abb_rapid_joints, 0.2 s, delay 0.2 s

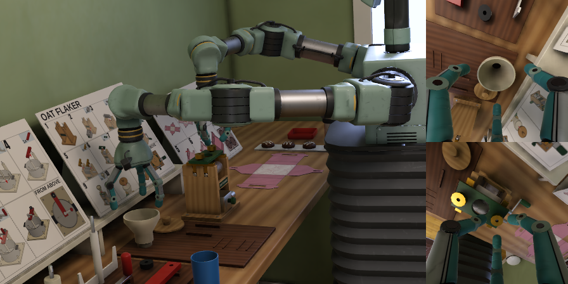R joints 107 10 -98 78 -106 105 -50, 533 1 204, 0 2 -100, -11 -99 -2, 43, tips 0 -30 146, 26 15 147, -25 15 147. L joints 98 30 -101 52 -114 107 28, 644 305 134, 0 0 -100, 76 65 0, 106, tips 0 62 147, 53 -31 147, -52 -30 147. Torso joints 376. Base. Camera 17 1798 670, 27 -93 -25, -96 -25 -9
T_ROB_R: MoveAbsJ [107.0,9.9,-98.3,78.2,-105.5,105.5,-50.2], vmax, fine, tool0;
T_ROB_R: g_MoveTo 43.2;
T_ROB_R: Set_thumb [0.0,-29.5,146.3];
T_ROB_R: Set_index [25.7,15.2,146.6];
T_ROB_R: Set_middle [-25.5,14.7,146.6];
T_ROB_L: MoveAbsJ [97.6,30.5,-101.1,52.3,-114.3,106.6,27.7], vmax, fine, tool0;
T_ROB_L: g_MoveTo 106.2;
T_ROB_L: Set_thumb [0.0,61.8,147.2];
T_ROB_L: Set_index [52.8,-30.6,147.1];
T_ROB_L: Set_middle [-52.4,-30.1,146.8];
Set_torso [375.5];
Set_base [0.0,0.0,0.0];

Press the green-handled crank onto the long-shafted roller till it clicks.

T_ROB_R: MoveAbsJ [103.7,21.8,-91.8,90.3,-107.1,102.1,-16.1], vmax, fine, tool0;
T_ROB_R: g_MoveTo 45.8;
T_ROB_R: Set_thumb [0.0,-30.6,146.3];
T_ROB_R: Set_index [26.5,16.0,146.6];
T_ROB_R: Set_middle [-26.8,15.3,146.6];
T_ROB_L: MoveAbsJ [97.6,30.4,-101.1,52.2,-114.2,106.6,27.7], vmax, fine, tool0;
T_ROB_L: g_MoveTo 106.5;
T_ROB_L: Set_thumb [0.0,61.7,147.2];
T_ROB_L: Set_index [53.1,-30.9,147.0];
T_ROB_L: Set_middle [-52.7,-30.2,146.8];
Set_base [0.0,0.1,0.0];
